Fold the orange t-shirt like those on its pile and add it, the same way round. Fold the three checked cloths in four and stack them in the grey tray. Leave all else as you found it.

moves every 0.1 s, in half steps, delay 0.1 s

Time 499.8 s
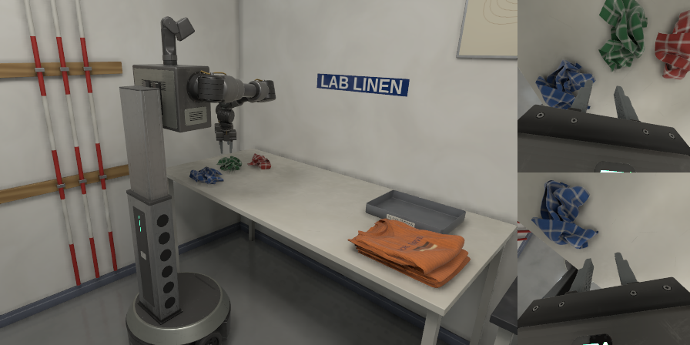C520 R453638734497599515598500518040e507549700 L444638782496598520598500517040e402538793

B500500557
B500500552
R501498498 B500500546
B500500540
L503500499 B500500535
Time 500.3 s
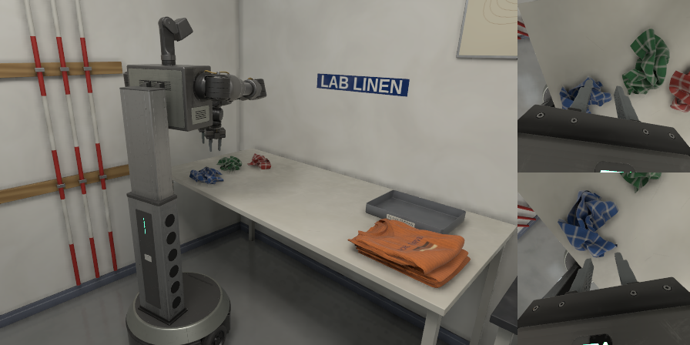C520 R435638745494599514592500538040e494548724 L416638790492598519593500538040e371538792

R503500499 B500500529
B500500522
L503500499 B500500515
R503500499 B500500509
hold
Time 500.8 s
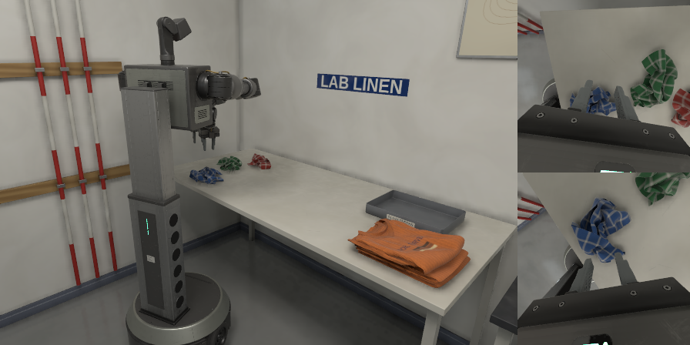C520 R427637748493599514589500546040e489548731 L405638792491598518589500545040e362538790

hold
hold
hold
R498500499500502500500
hold
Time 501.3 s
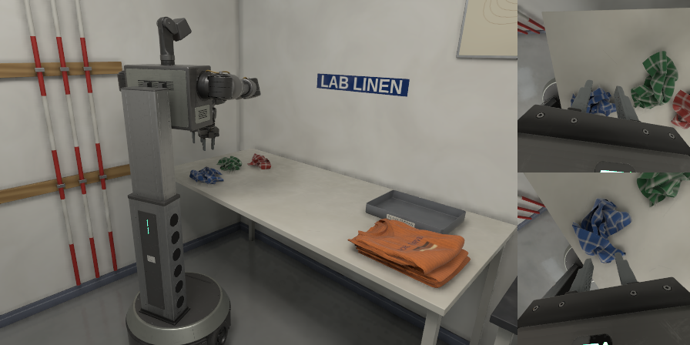C520 R427638748493599514589500546040e488548732 L404638792491598518589500546040e361538790

hold
hold
R505504498500502500500 L505502498
R510510497500504500500 L510506497498502499500
R521522495500508500500 L521512495497502497500
R531532492498512499500 L530518494493504495500
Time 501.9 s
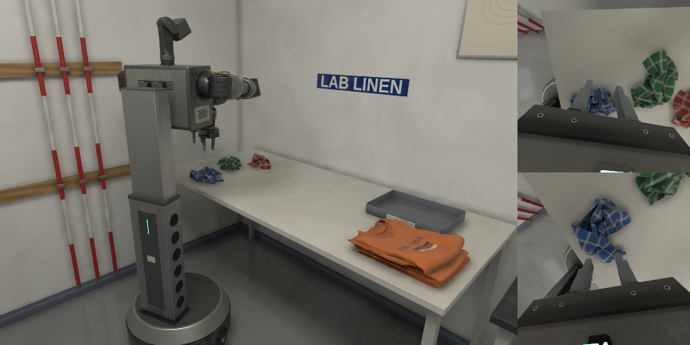C520 R428638747493599514590500544040e489549731 L405638791491598518589500545040e362538790

R540542489499518497500 L539524491492506493500
R547550487499522497500 L547530489492506493500
R552554487499524497500 L552532487492506493500
R554554486498524499500 L554532488490506492500
R552554485498522499500 L554532488491508490500
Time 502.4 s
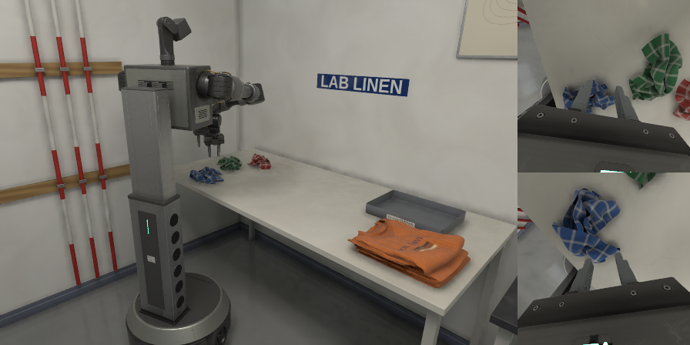C520 R438649745497599513596499529040e497558727 L415645789496599512591498541040e367545788

R550554484499522497500 L551532489491508490500
R545548489499520497500 L545528489492506493500
R536540488499518497500 L537522492494504493500
R526528493500512500500 L526516493496504494500
R517518495500508500500 L517510495
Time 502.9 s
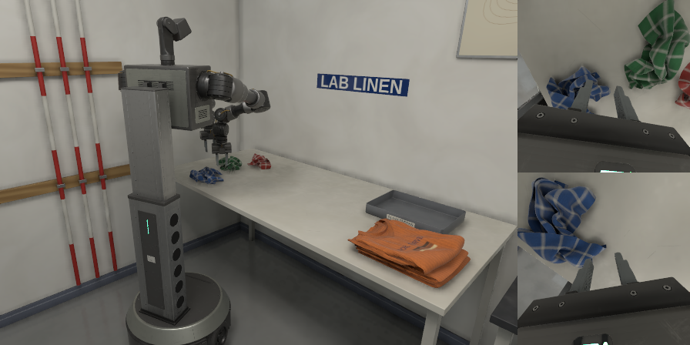C520 R448660742500599512599498514040e502565722 L426651787502600505593496537040e372550786

R509508499
L503502499498500499500
hold
hold
hold
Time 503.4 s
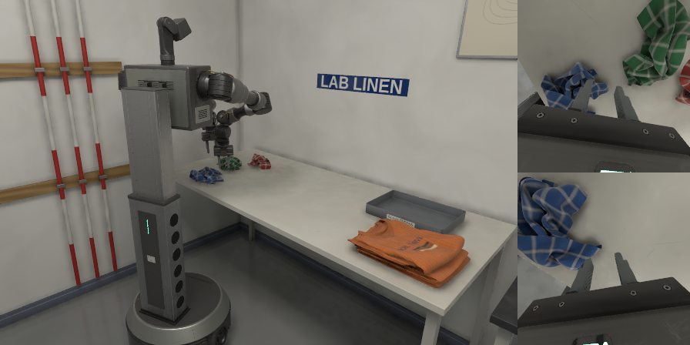C520 R450662741500599512599498511040e504567721 L428653786504600503593495536040e373552786

R501500498500504500500
R499500497500508500500 L498498499500496500500
R498500499499516502500 L496498501500492500500
R496500501499524502500 L494500500500490500500
R496500501499534502500 L492502499500486500500
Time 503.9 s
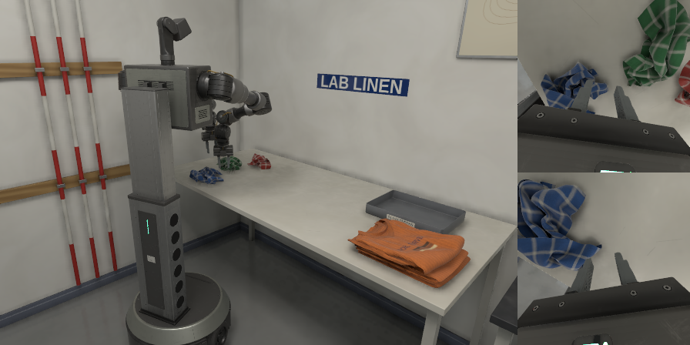C520 R450662741501599512600499504040e503567721 L427652786504600503592495539040e372552786

R494502500499540504500 L490500498500484500497
R496504501499542504500 L488500498500482500500
R498504499499542504497 L488500498498484499500
R496504501499542504500 L487502495498482499500
R496504501499542504500 L487502495498482499500e492496504
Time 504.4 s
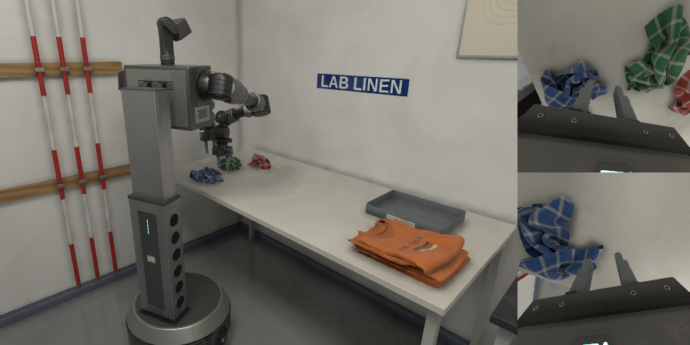C520 R449663741501599511596502472040e502570720 L425653786504600503586495550037e369553787

R494506500499542504500 L486502493500482500500e490500503
R494506500499542504500 L486500493500484500500
R496508499499542504500 L483502489500484500500
R496508499499542504500e493506502 L482502491498482499500
R496508501499542504500e491496507 L482504491498482499500
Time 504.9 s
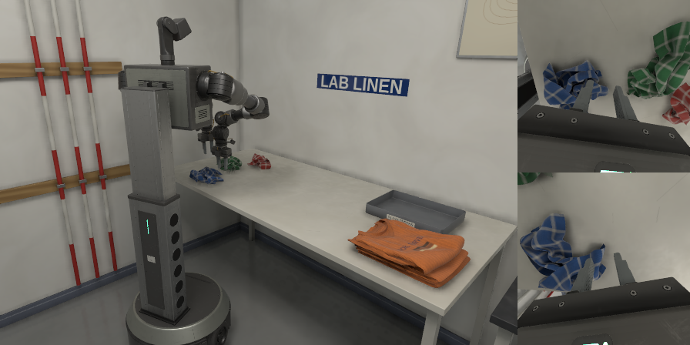C520 R448664741502600509582504443037e501573720 L422653784503600503579495561037e367553787

R493508502499542504500e488490510 L482502491497482501500
R494510500497540503500e490498505 L481504489499484502500
R494510500499542504497 L481502489500484500497
R494510498499542504497 L480504486500482500500
R496510501499542504500 L479504488498482499500
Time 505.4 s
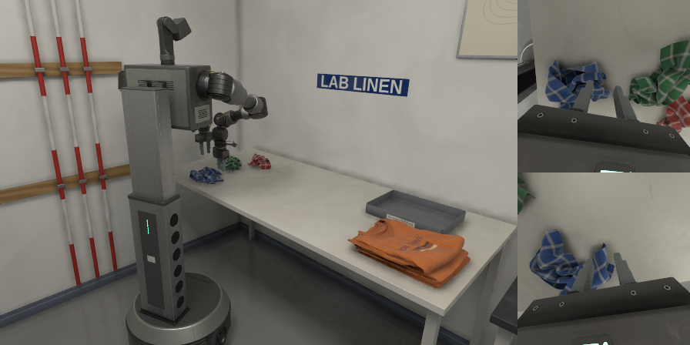C520 R446667741501600507555505417034e499574720 L417654782503600503568496573037e362555788

R495510502499540504500 L480504486498482499500
R494512500499542504500 L479504488498484499500
R493512502499542504500 L480504486500482500500
R494512500497542503500 L478504485499482502500
R494514500497542501500 L475506480497482501500
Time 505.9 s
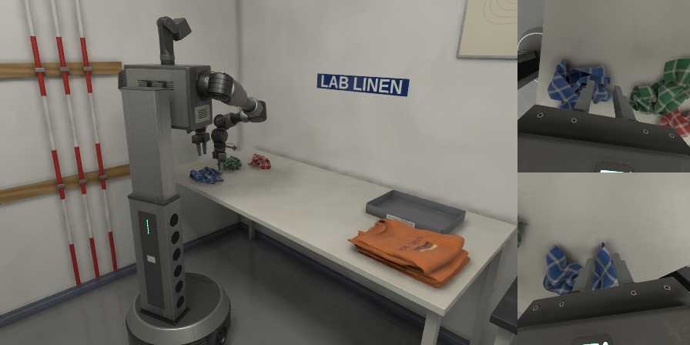C520 R445669742501600506527505404034e498577719 L412655779503600503558496581034e358557789

R494516500497542501500 L470508478497482501500
R491520501497542501500 L465512474497480501500
R491522501497542501500 L463512474499480502497
R493524502497542501500 L465512472497480501497
R494524500497540501500 L468512476497482503500
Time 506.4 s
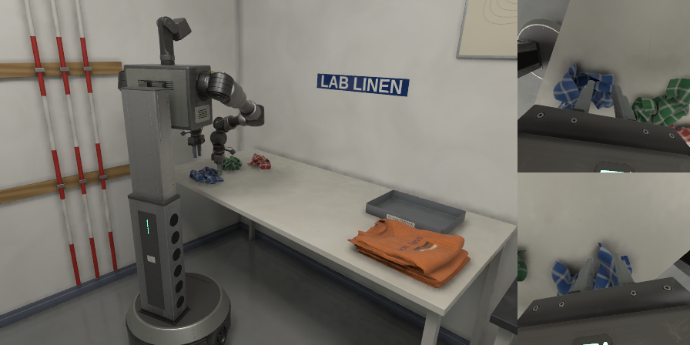C520 R443674742501600503489503401034e494584717 L404657773501600502543498590032e351561789

R496526501497538501500 L477508481497482503500
R496526499497532501500 L485506488499484502500
R500528500497522501500e493514495
R500528500 L499502497500496500500e502498501
R500528500 Le504494501
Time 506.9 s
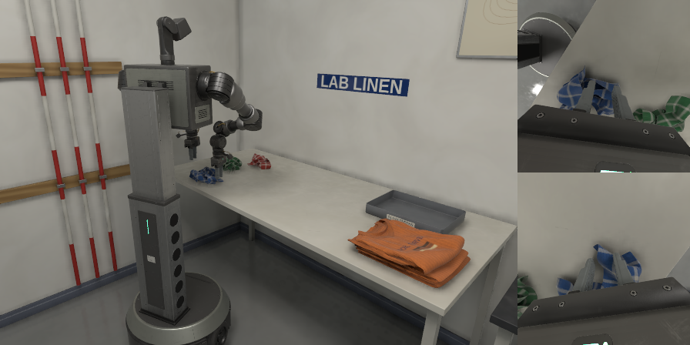C520 R443680742500600500465500406034e492588716 L400659770500600501533499595031e349562789

R500524500
R503518499
R500510500
R500506500
hold
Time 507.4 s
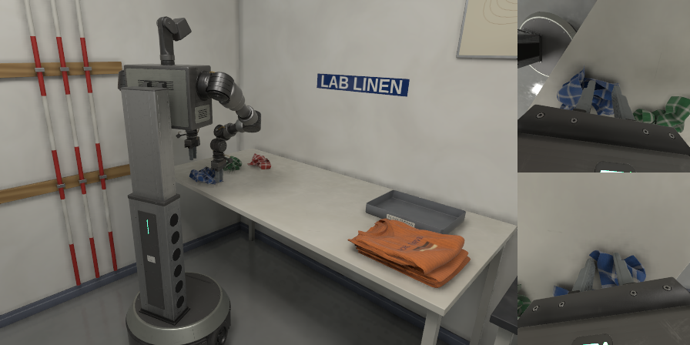C520 R443684742500600500464500407034e491589715 L400659770500600500532500595031e350562789

hold
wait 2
R499504497501500498493
R499504496501500498490
R498506493500500500489
R498506493500500500491
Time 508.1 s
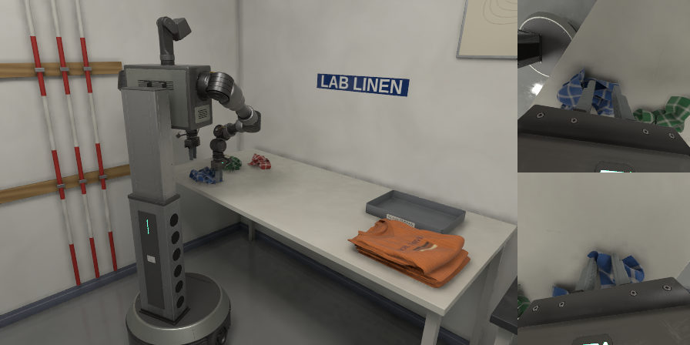C520 R442684741500600500464500407023e491589715 L400659770500600500532500595031e350562789

R498506493
R500506494501500498496
R498506493
R498506493500500500493
R498506489500500500493
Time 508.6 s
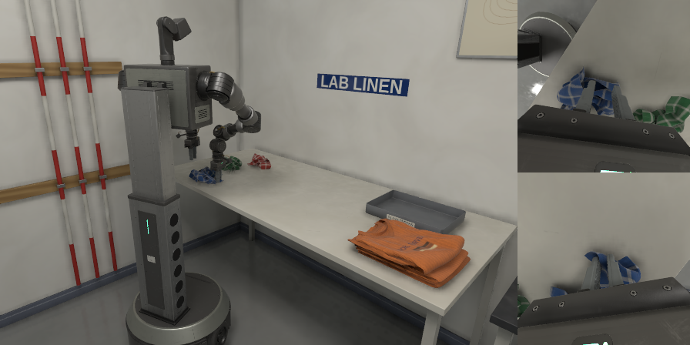C520 R442684740500600500464500407009e491590715 L400659770500600500532500595031e350562789

R500506489500500500495
hold
R500506494
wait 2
R503500497
R505492498
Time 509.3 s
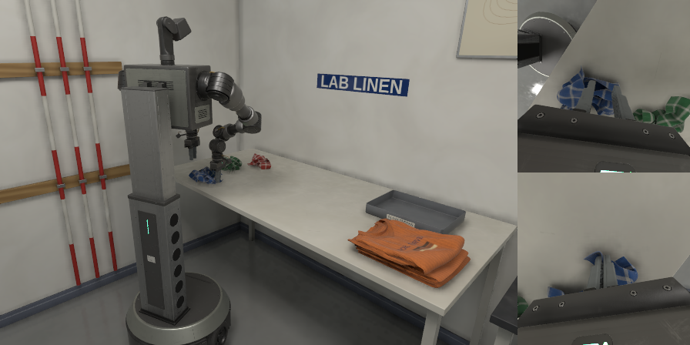C520 R441684739500600500464500407002e491590714 L400659770500600500532500595031e350562789

R511480498
R517466500500502500500 L500498500
R526460499
R532462499500502500500e533464508
R539474497500502500500e535460509 L501500498
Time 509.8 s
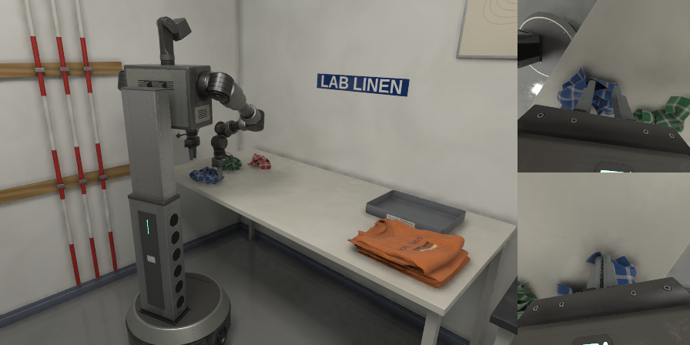C520 R446677739500600500463500407002e497586714 L400659770500600500532500595031e350562789

R539486497e533470502 L503500497500502500500
R543494492500502500500e536484490 L506500496
R546498491500502500500 L509500493500504500500
R551498489500502500500 L513500488
R554498488500502500500 L516500485500504500500
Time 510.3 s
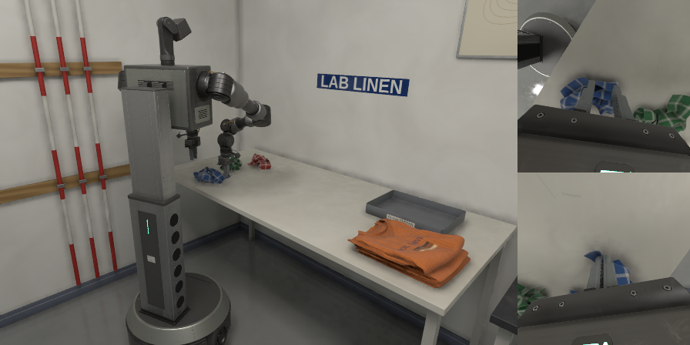C520 R456675737500600500462500408002e506581712 L401659769500600500534500594031e351562789

R557496485500502500500 L520500482
R560498482500502500500 L522500480
R563498480500502500500 L523500477500502500500
R561500480500502500500 L525500477500504500500
R559500479 L523500477
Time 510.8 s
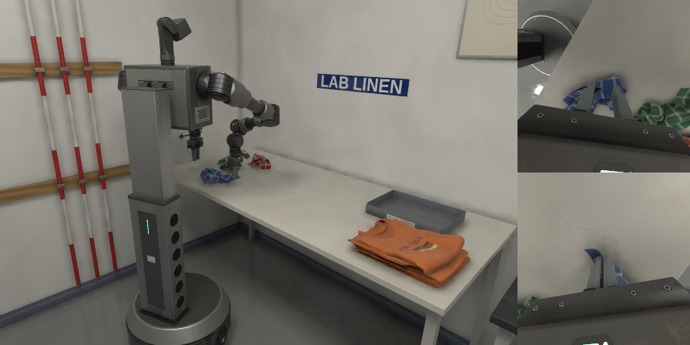C520 R470675733500600500460500408002e517579704 L407659764500600500536500593031e357563787

R552500481500502500500 L520500480
R539500487 L514500484
R524500492 L510500491
R510500495 L506500496500502500500
hold
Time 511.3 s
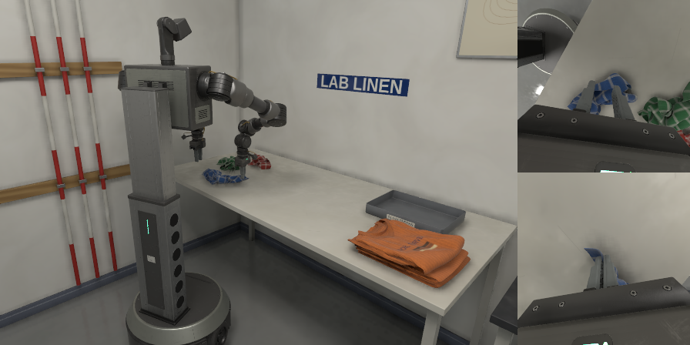C520 R478675730500600500460500409002e523578699 L410659761500600500537500593031e361564786

hold
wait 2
L504500495500500500503
L510502491500500500508
L520502480
L527504472500500500507
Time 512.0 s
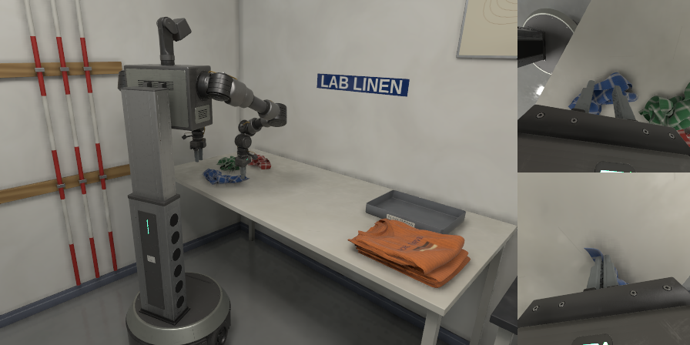C520 R479675729500600500460500409002e524578699 L411659760500600500537500593039e363564786

L537504462
L541506458500500500507e554506481
L544506454e563498478
L544506454500500500505e565488479
L540506459e560492477
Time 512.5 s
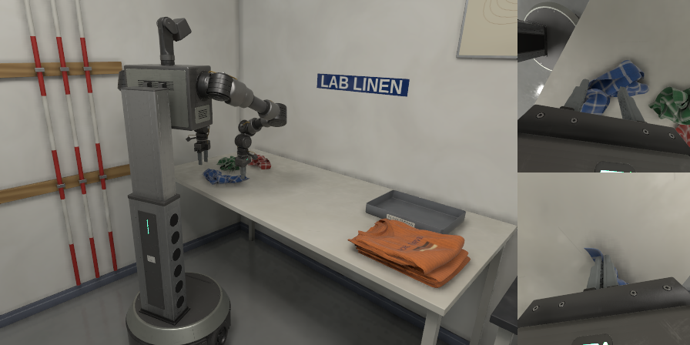C520 R479675729500600500460500409002e523578699 L420660750500600500537500593058e376565781

L534504466
L524504475
L515502482
hold
hold
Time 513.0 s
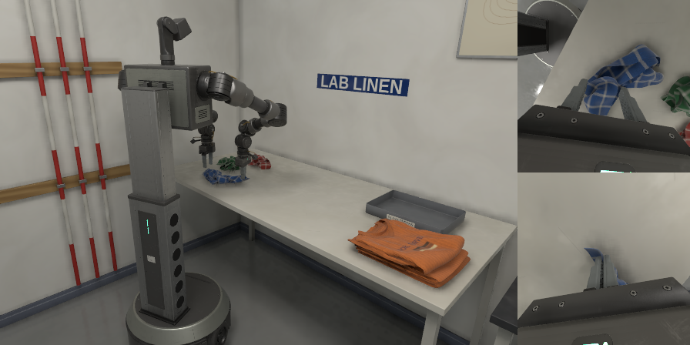C520 R479675729500600500460500409002e523578698 L426661744500600500537500593058e384566777

L500500500
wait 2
R500492500 L499496504
R502482501 L495492509499500497500
R502462501501502498500e509472510 L489484519498502495500
R500446500 L481476527495504492497
